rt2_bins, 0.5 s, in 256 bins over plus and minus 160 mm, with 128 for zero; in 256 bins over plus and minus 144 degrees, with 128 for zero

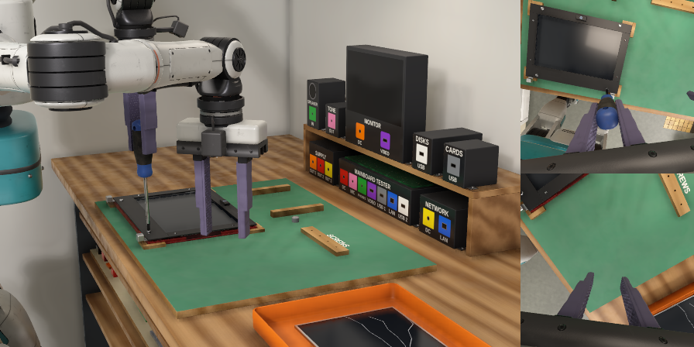R 395 -332 99, 0 0 -100, 82 -57 0, 50. L 308 -106 188, 1 0 -100, 42 -91 0, 31. Base. Camera 112 -1463 489, 28 93 -25, 96 -29 -2

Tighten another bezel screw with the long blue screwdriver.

0 128 128 128 128 128 128 156 128 130 128 128 128 72 254 128 128 128
